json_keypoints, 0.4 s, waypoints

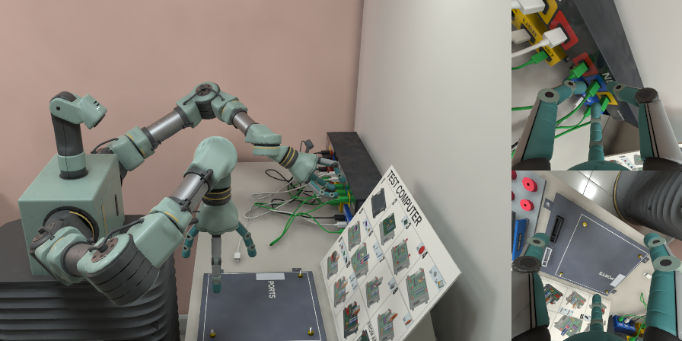R 389 -271 164, 0 0 -100, 0 100 0, 142, tips 0 -82 147, 71 41 147, -71 41 147. L 707 164 126, 84 -1 -55, 55 0 84, 36, tips 0 26 147, 22 -14 147, -22 -15 147. Base. Camera 446 -1233 805, 2 91 -41, 100 -2 0
{"right": {"points": [389.5, -271.6, 283.8, 389.2, -352.5, 163.7, 389.2, -190.4, 163.9], "thumb": [0.0, -81.8, 146.7], "index": [70.7, 40.8, 146.7], "middle": [-70.7, 40.8, 146.7]}, "left": {"points": [606.4, 165.7, 191.7, 722.1, 164.2, 149.3, 691.5, 164.1, 102.6], "thumb": [0.0, 25.6, 147.4], "index": [22.1, -13.9, 147.3], "middle": [-21.7, -14.5, 147.2]}, "base": [0.0, 0.0, 0.000]}

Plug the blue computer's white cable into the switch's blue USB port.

{"right": {"points": [388.8, -271.3, 284.1, 388.5, -352.4, 164.1, 388.6, -190.3, 164.1]}, "left": {"points": [540.8, 170.9, 212.4, 638.1, 133.3, 147.8, 605.5, 147.5, 110.8], "thumb": [0.0, 23.7, 146.6], "index": [20.5, -12.3, 146.4], "middle": [-20.6, -12.0, 146.3]}, "base": [-0.3, 0.0, 0.000]}
